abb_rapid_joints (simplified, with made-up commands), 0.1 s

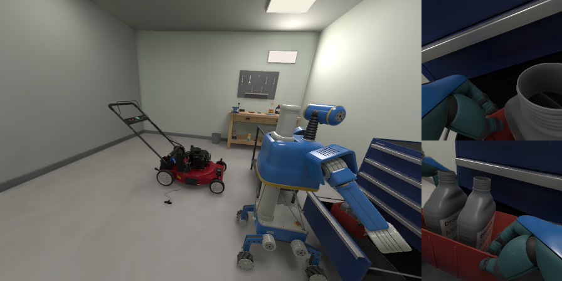R joints 28 46 -60 93 62 -23 32, 501 -62 425, -18 52 -83, 94 35 1, 0, tips 17 41 124, 21 52 125, 5 53 125. L joints 38 48 -70 98 11 -53 107, 569 141 427, 12 -31 -94, -94 -34 -1, 0, tips 15 -41 124, 21 -52 126, 5 -52 125. Torso joints 319. Base. Camera -459 -974 1224, -13 94 -31, 99 16 6
T_ROB_R: MoveAbsJ [28.1,46.1,-60.0,93.4,61.8,-23.2,31.5], v10, fine, tool0;
T_ROB_R: g_MoveTo 0.0;
T_ROB_R: Set_thumb [16.6,40.8,123.6];
T_ROB_R: Set_index [20.5,52.0,124.9];
T_ROB_R: Set_middle [4.9,52.7,125.2];
T_ROB_L: MoveAbsJ [37.8,47.7,-70.4,98.0,10.8,-53.2,107.4], v10, fine, tool0;
T_ROB_L: g_MoveTo 0.0;
T_ROB_L: Set_thumb [15.3,-40.6,124.1];
T_ROB_L: Set_index [21.4,-51.8,125.7];
T_ROB_L: Set_middle [4.9,-52.4,125.4];
Set_torso [319.2];
Set_base [0.0,0.0,0.0];

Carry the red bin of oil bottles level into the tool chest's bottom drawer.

T_ROB_R: MoveAbsJ [31.5,42.5,-65.0,83.2,72.6,-17.7,21.1], v500, fine, tool0;
T_ROB_R: Set_thumb [25.4,76.9,102.5];
T_ROB_R: Set_index [19.3,28.9,112.0];
T_ROB_R: Set_middle [5.0,39.9,118.2];
T_ROB_L: MoveAbsJ [37.4,43.3,-71.0,88.7,8.8,-47.8,107.4], v400, fine, tool0;
T_ROB_L: Set_thumb [20.8,-75.7,105.0];
T_ROB_L: Set_index [18.2,-23.5,109.4];
T_ROB_L: Set_middle [4.8,-45.0,121.7];
Set_base [0.0,-0.1,0.0];
